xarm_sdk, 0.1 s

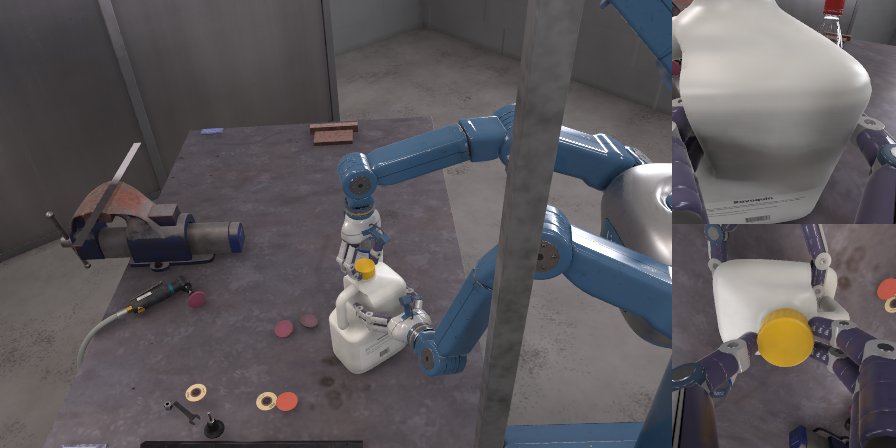R 670 -77 1122, -1 0 -100, 74 68 -1, 38, tips 0 -28 145, 12 27 146, -12 27 146. L 631 -70 1016, 45 -87 -21, -88 -47 0, 105, tips 0 60 147, 12 -63 147, -12 -61 147. Camera 637 849 1970, 7 -78 -62, -100 -3 -8
right.set_servo_cartesian([670.3, -77.4, 1121.6, -179.6, -0.6, 132.6])
right.set_gripper_position(254)
right.move_thumb(0.0, -27.6, 144.7)
right.move_index(11.5, 27.3, 146.3)
right.move_middle(-11.5, 27.1, 146.3)
left.set_servo_cartesian([630.7, -70.3, 1016.0, 178.8, -77.8, -61.1])
left.set_gripper_position(708)
left.move_thumb(0.0, 59.9, 146.8)
left.move_index(11.5, -63.4, 146.7)
left.move_middle(-11.5, -61.1, 147.1)

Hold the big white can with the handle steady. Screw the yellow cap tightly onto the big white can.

right.set_servo_cartesian([668.7, -77.7, 1117.6, -178.7, -0.4, 105.0])
right.set_gripper_position(157)
right.move_thumb(0.0, 4.4, 130.5)
right.move_index(11.5, 0.0, 136.5)
right.move_middle(-11.5, 1.0, 137.3)
left.set_servo_cartesian([630.1, -69.8, 1015.2, 180.3, -77.9, -62.4])
left.set_gripper_position(608)
left.move_thumb(0.0, 25.9, 145.8)
left.move_index(11.5, -29.3, 147.7)
left.move_middle(-11.5, -27.0, 147.2)
